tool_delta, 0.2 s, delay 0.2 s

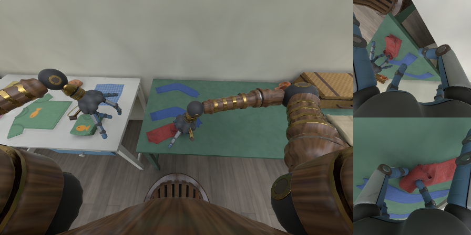R 34 721 382, -20 97 13, -82 -23 52, 35, tips 0 -27 179, 144 0 159, 0 27 179, -146 0 157. L -363 558 393, 43 90 4, -90 43 -8, 51, tips 0 35 179, 146 0 157, 0 -35 179, -146 0 158. Base. Head 0 56. Camera 1547, 0 83 56, 100 0 0

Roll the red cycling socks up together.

R501500504498500500495t500503500i502500499m500497500r500500500 L500500500500500500501t500501500i500500500m500500499r500500500 B500500500
